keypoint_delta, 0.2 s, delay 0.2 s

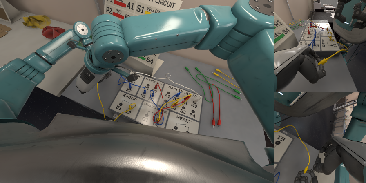R -165 312 194, -20 84 50, -78 17 -61, 11, tips 17 28 106, 18 66 108, 7 44 74. L -197 421 287, -25 78 -58, -97 -23 10, 1, tips 17 -35 106, 18 -57 108, 7 -45 63. Base. Camera 1354, 0 90 44, 100 0 0

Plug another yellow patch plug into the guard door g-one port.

R486498505480487512489487515t500500500i500500500m500500500 L505485479492450454482451454t501494497i501507497m500500500
